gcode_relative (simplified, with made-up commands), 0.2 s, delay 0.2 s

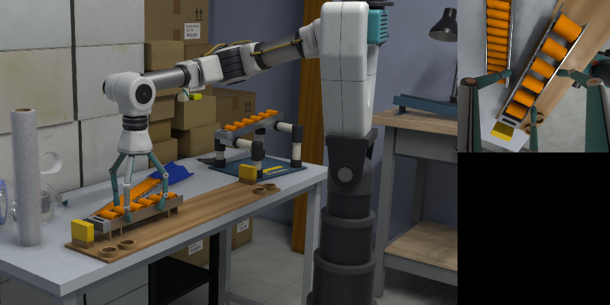R 510 66 804, 1 0 -100, -97 26 -1, 111, tips 0 -62 200, 53 31 200, -54 31 200. Base. Camera -218 1335 1307, 35 -91 -24, -93 -36 2

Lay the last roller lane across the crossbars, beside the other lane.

G91 G1 X0.0 Y0.0 Z0.0 A0.0 B0.0 C0.0 S98.5
M100 (thumb) 0.0 3.5 0.0
M100 (index) -2.3 -1.7 0.0
M100 (middle) 2.3 -1.2 0.0
